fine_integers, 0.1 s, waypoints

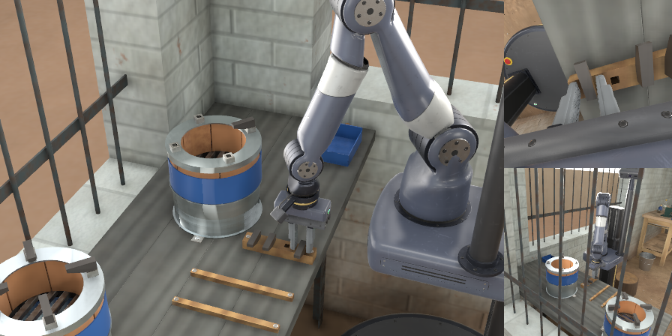R 308 152 45, -1 0 -100, 100 0 -1, 24. Base. Camera -24 1280 1073, 30 -76 -57, -93 -35 -2
30788,15228,4508,-22199,-22148,71,2423,0,0,0

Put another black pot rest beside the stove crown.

30827,15193,4090,-22256,-22181,-43,23,-1,7,1
